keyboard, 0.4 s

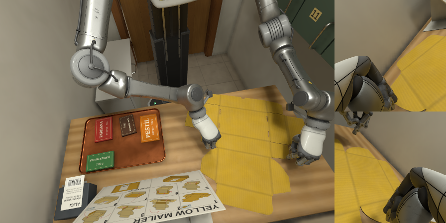R 132 667 253, 7 99 -12, 50 -13 -86, 0, tips 22 48 87, 19 52 134, 6 47 80, -11 43 72. L 432 667 183, -4 99 -13, 31 14 94, 0, tips 22 -47 87, 19 -51 134, 6 -47 81, -11 -43 71. Base. Camera 751, -6 85 52, 100 7 0

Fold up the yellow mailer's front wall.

R> d4 f15 w1 index 0 -1 0 L> d4 f16 w2
